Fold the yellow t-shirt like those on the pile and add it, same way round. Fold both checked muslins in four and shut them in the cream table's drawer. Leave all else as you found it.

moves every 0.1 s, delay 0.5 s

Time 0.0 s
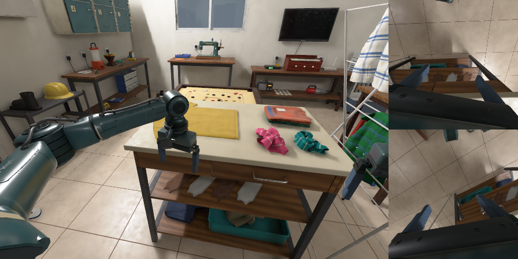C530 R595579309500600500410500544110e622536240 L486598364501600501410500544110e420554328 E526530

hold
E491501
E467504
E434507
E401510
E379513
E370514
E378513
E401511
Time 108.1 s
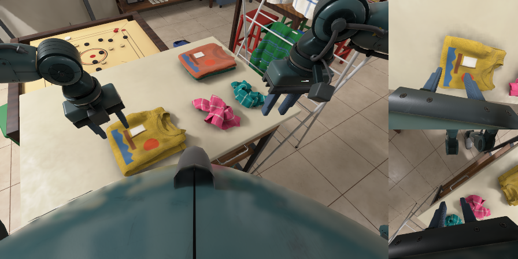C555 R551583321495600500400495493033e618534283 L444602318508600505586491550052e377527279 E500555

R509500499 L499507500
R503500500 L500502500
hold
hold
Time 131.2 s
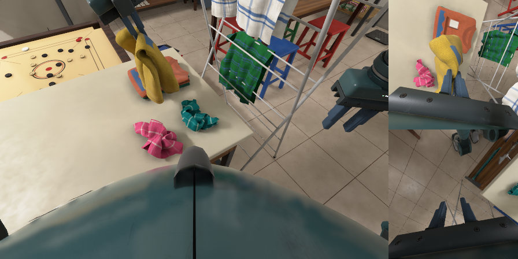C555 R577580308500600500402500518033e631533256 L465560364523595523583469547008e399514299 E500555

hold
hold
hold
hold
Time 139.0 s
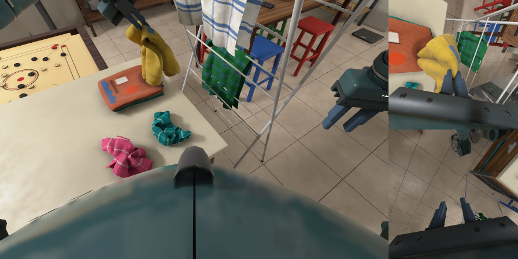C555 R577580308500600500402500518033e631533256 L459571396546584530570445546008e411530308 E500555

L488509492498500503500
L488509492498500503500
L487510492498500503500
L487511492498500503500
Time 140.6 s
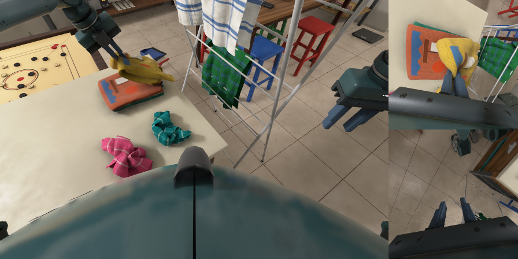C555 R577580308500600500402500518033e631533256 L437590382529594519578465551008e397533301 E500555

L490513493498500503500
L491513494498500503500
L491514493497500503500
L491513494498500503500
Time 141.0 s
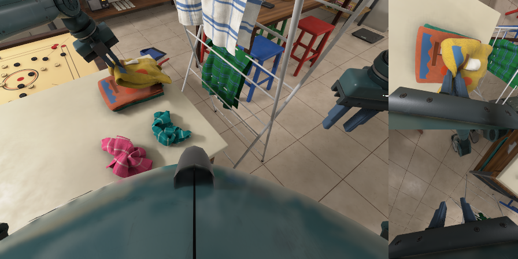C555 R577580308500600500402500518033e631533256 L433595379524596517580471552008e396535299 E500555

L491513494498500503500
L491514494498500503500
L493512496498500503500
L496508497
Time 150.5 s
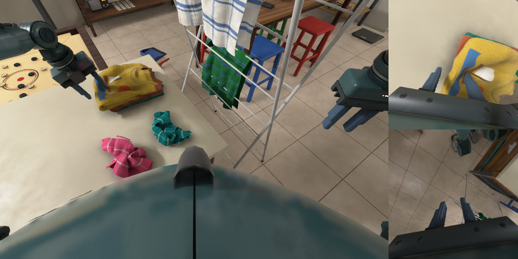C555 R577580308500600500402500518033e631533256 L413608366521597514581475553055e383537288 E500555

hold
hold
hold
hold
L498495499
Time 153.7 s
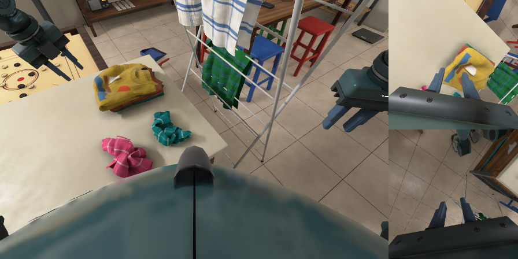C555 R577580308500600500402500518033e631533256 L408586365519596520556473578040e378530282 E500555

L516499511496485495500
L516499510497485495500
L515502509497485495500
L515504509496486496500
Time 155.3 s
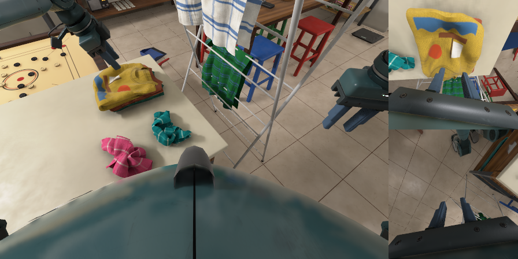C555 R577580308500600500402500518033e631533256 L435590382529594519464492593040e396532300 E500555

L504520503
L503515501
L501508500500500500500
hold
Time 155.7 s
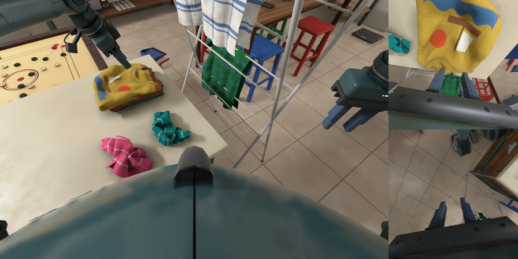C555 R577580308500600500402500518033e631533256 L441594386531593520447499585040e401533303 E500555

hold
L500500500
hold
hold
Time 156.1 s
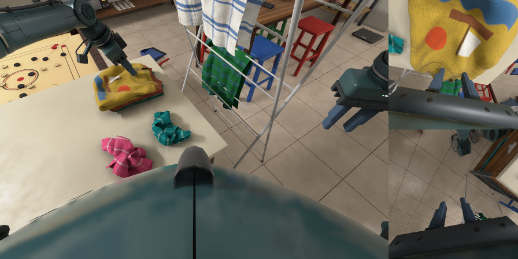C555 R577580308500600500402500518033e631533256 L442601386531593521445500584040e403537304 E500555

L500504500
L500508500
L500511500
L500513500
L500514500
L500514500
L500511500
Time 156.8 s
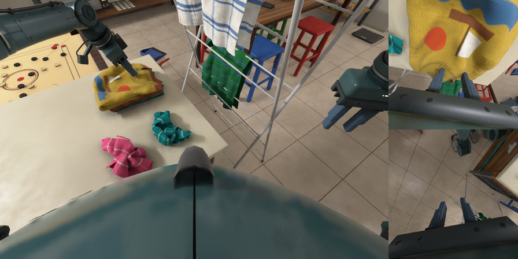C555 R577580308500600500402500518033e631533256 L442602386531593521445500584040e403538304 E500555

L500509500
hold
hold
hold
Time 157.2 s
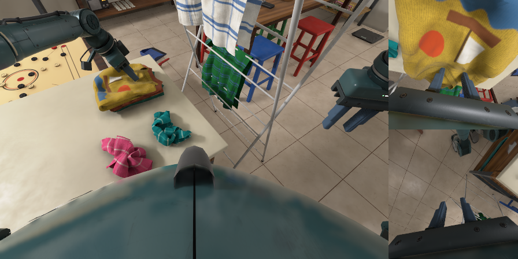C555 R577580308500600500402500518033e631533256 L442608386531593521445500584040e404541305 E500555

hold
hold
hold
hold
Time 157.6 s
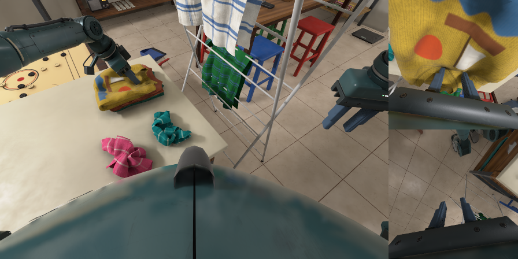C555 R577580308500600500402500518033e631533256 L442610386532593521445500584040e405542305 E500555

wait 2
L500501500500500500540
L501501501500500500540
L502501501500500500540
L503501502500500500534
L503501502
hold
L502501501
L503501502
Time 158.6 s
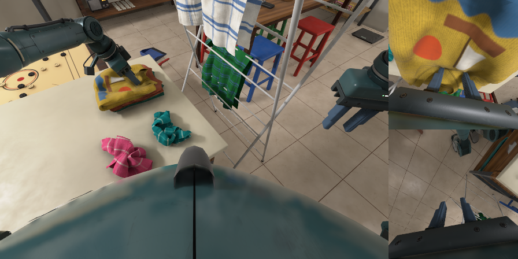C555 R577580308500600500402500518033e631533256 L442611387531593521445500584052e405543305 E500555

hold
L502500501
hold
hold
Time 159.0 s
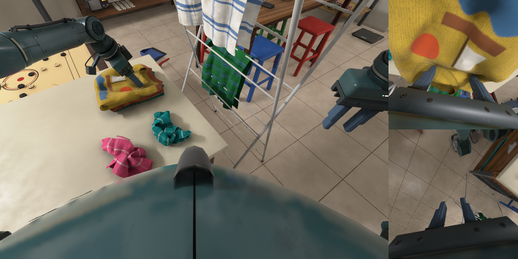C555 R577580308500600500402500518033e631533256 L443611387531593521445500584082e406543306 E500555

hold
L499495499e498492500
L497488498e495488499
L495482498e493489498
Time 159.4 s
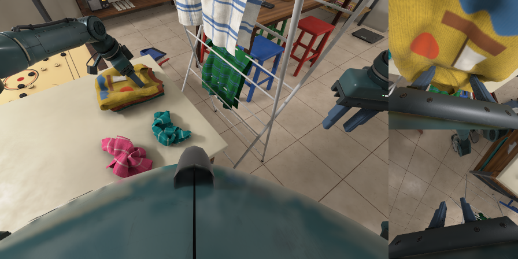C555 R577580308500600500402500518033e631533256 L444611388531593521445500584082e407543306 E500555

L493478496e489488495
L490479493e485488492
L486483490e482490490
L484485488
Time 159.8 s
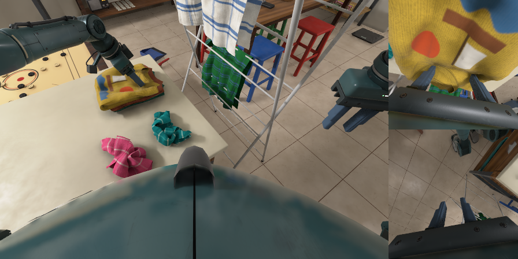C555 R577580308500600500402500518033e631533256 L444609387531593521445500584082e406540306 E500555

L483486487
L483485487
L483486487
L483485488
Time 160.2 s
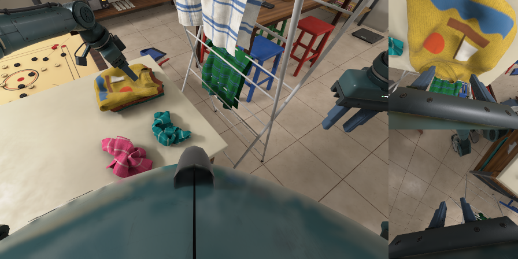C555 R577580308500600500402500518033e631533256 L439600384531593521445500584082e400535302 E500555

L484486488
L483486488
L484486488
L487489490
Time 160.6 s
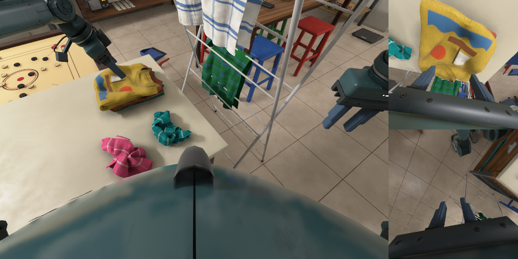C555 R577580308500600500402500518033e631533256 L432593378531593521445500584082e391532296 E500555

L492492494
L496497497
hold
hold
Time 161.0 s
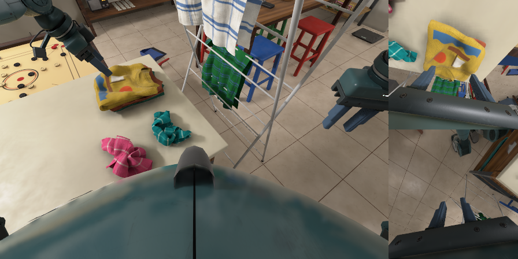C555 R577580308500600500402500518033e631533256 L424587373531593521445500584082e385529290 E500555

hold
R500498500 L501498500e501494501
R500492500e500491500 L500492500e501489501
R500484500e500485500 L500483500e500485500
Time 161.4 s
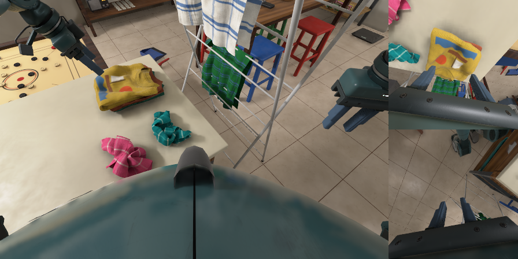C555 R577580308500600500402500518033e631533256 L422585371531593521445500584082e383529288 E500555

R500478500e500482501 L500477500e500481500
R500476500e500480500 L500476500e500479500
R500480500e500481500 L500480500e500481501
R500481500e500480500 L500481500e500480501
R500479500e500478500 L500479500e500478500
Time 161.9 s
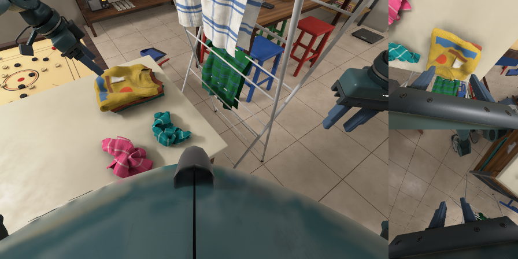C555 R577579308500600500402500518033e631532256 L422584371531593521446500584082e383527288 E500555

R500480500e500478499 L500480500e500478501
R500486500e500480499 L500486500e500481500
L500495500
R500499500
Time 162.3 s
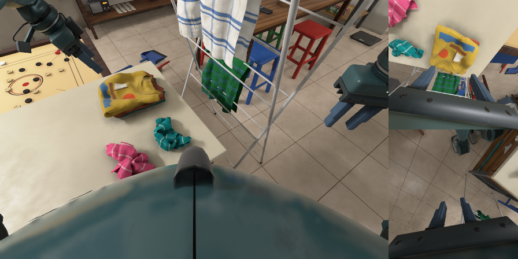C555 R577578308500600500402500518033e631532257 L422583371531593521445500584082e383527288 E500555

hold
hold
hold
B499501501
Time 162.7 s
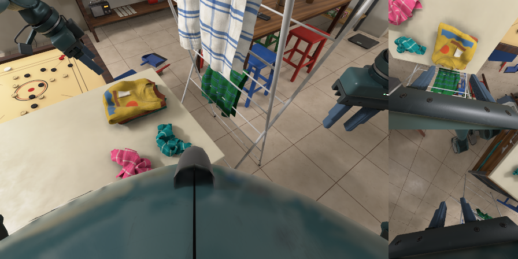C555 R577580308500600500402500518033e631533256 L422585371531593521445500584082e383528288 E500555

B497504507
B493509519
B487515534
B482520547
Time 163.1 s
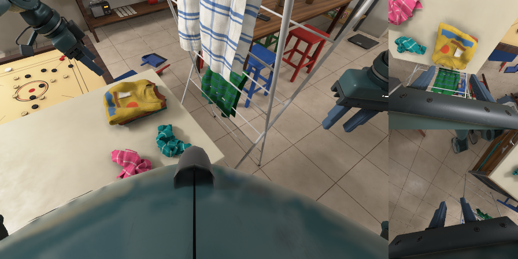C555 R577580308500600500402500518033e631533256 L422585371531593521445500584082e383528288 E500555

B478525557
B475529564
B473531569
B472531571
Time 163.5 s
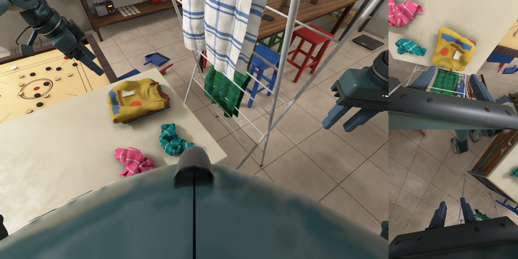C555 R577580308500600500402500518033e629533257 L422585371531593521445500584082e381528285 E500555

B471531572
B473529569
B476527562
B479523554
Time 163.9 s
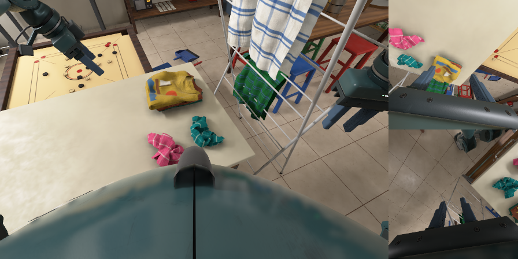C555 R577580308500600500402500518033e628533258 L422585371531593521445500584082e380528283 E500555

B483519543
B489513530
B494507516
hold
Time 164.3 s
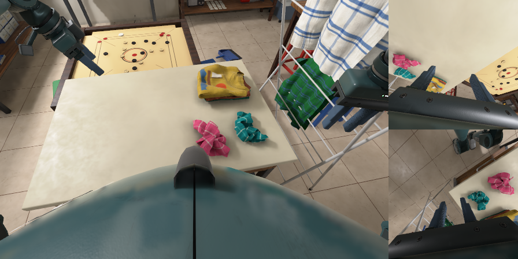C555 R577580308500600500402500518033e629533258 L422585371532593521445500584082e381528284 E500555

hold
hold
hold
hold
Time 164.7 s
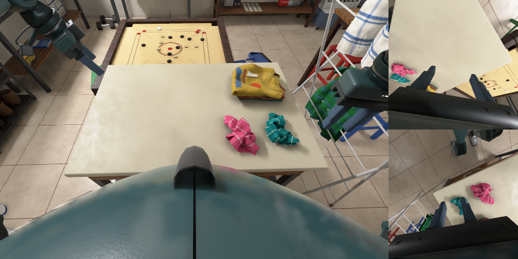C555 R577580308500600500402500518033e631533257 L422585371532592521445500584082e383528288 E500555

hold
hold
R496503505499504500510
R492507511498508499500
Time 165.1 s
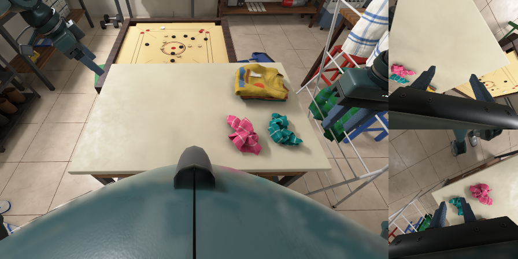C555 R577580308500600500402500518033e631533256 L422585371531593521445500584082e383528288 E500555

R489510516498511499500
R487512519498514499500
R486513520497516498500
R485513521497516498500
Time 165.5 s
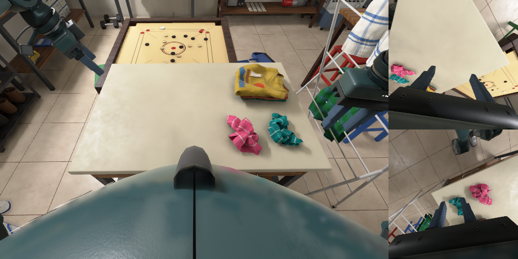C555 R576580309500600499402500521037e630533258 L422585371531593521445500584082e383528288 E500555

R485513520497516499500
R485512520498516499500
R485512521498515499500
R485513521497515499500
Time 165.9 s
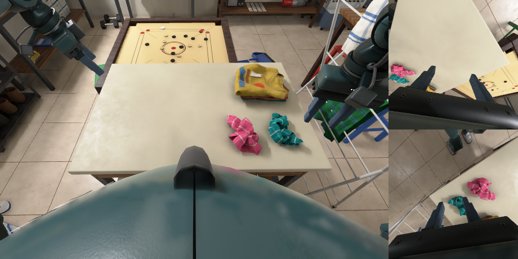C555 R571586316502600495408504540043e626534270 L422585371531593521445500584082e383528288 E500555

R485513521497516499500
R485513521498516498500
R485513520498515498500
R485513520497515499500e481503519
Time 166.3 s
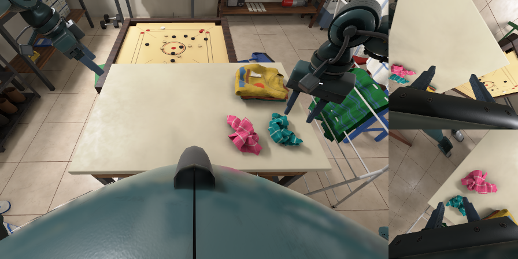C555 R564591326502599490421508561043e619537282 L422585371531593521445500584082e383528288 E500555

R487514519497515498500
R488515517497515497500
R490517514496515497500
R491518512496515497500
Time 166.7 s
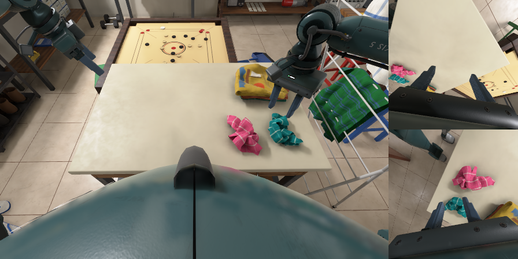C555 R558597335502599485438513578043e611539292 L422585371531593521445500584082e383528288 E500555

R492519512496515496500
R492519513495515496500
R492519513495514496500
R492519512496514496500
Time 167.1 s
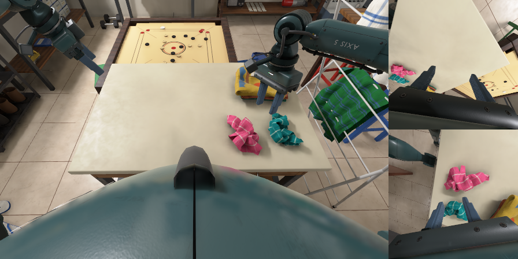C555 R552604342501598479459520589043e602542299 L422584371531593521445500584082e383528288 E500555

R492520510496514496500
R493520508496512497500
R496519502498507498500
R499516498
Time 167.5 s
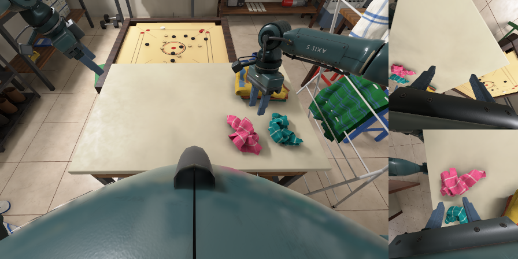C555 R549612348501596471481529594043e592546305 L422584371531593521445500584082e383528288 E500555

R501509497
hold
R500500500
hold
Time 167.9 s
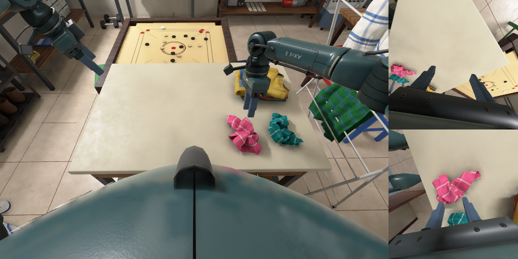C555 R546621351500594465499535594043e583551308 L422585371531593521445500584082e383528288 E500555

hold
R500502499
R500505498
R500509497
R500511497
R501511496
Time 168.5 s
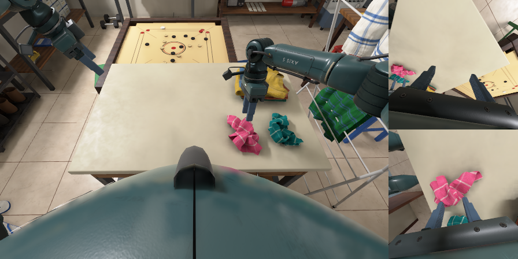C555 R546623350501594466499534594043e583552307 L422585371531593521445500584082e383528288 E500555

R501510496
R500508497
R500506499
R500503500
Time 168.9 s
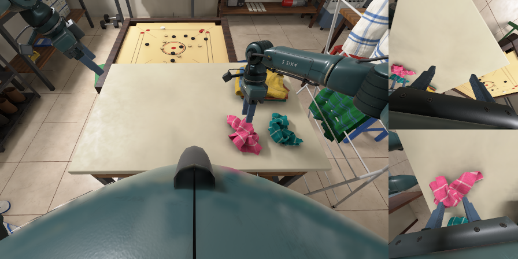C555 R546626349501594466499534594043e583554307 L422585371531593521445500584082e383528288 E500555

R500501500
hold
hold
R500500500500500500460
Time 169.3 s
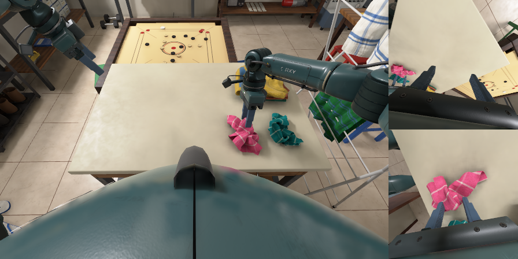C555 R546630348501594466499534594043e584555306 L422584371531593521445500584082e383528288 E500555

R500500500500500500460
R500500500500500500460
hold
hold
hold
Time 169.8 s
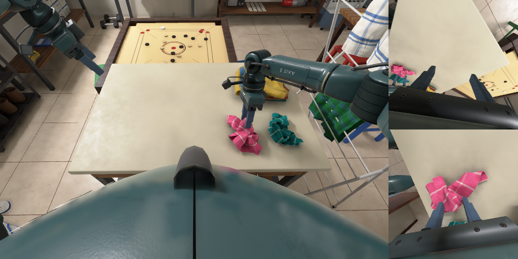C555 R546631348501594466499534594043e584556306 L422585371531593521445500584082e383528288 E500555

hold
hold
hold
hold
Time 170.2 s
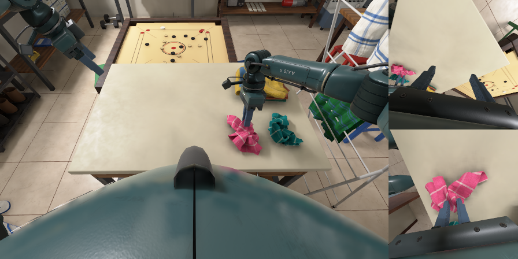C555 R546631348501594466499534594008e584556306 L422585371531593521445500584082e383528288 E500555

R499492499501500500500 L501500495499500500478
R498482497502500500500 L501500490499501500500
R498473496503500500500 L501500485499502501500
R498468495503500500500 L502500482498502501500
R497466495503500500500 L502500481497502501500
